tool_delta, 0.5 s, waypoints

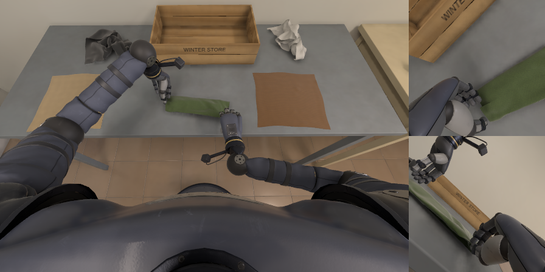R 79 567 334, 0 72 69, -14 -69 71, 0, tips 15 44 122, 21 55 125, 4 52 124, -13 50 121, -27 52 109. L -161 548 420, -3 91 -42, -6 -42 -91, 30, tips 15 -24 124, 21 -69 125, 4 -70 125, -13 -71 121, -28 -72 109. Base. Head 0 66. Camera 597, 0 91 41, 100 0 0

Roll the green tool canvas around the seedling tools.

R500500500500500500500t501505498i500495498m500500500r500501500l500499500 L500495518500500500501t500501500i500499500m500499500r500500500l500500500 B500500500
